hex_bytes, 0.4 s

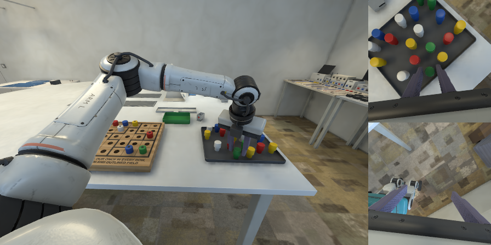R 422 101 -146, 0 100 0, 71 0 -70, 128. L 204 332 412, 21 94 27, 80 0 -60, 38. Base. Head 45 28. Camera 375, 0 46 89, 100 0 0

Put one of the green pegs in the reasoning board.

800800800800800800000800800800800800800DE2800800800800800
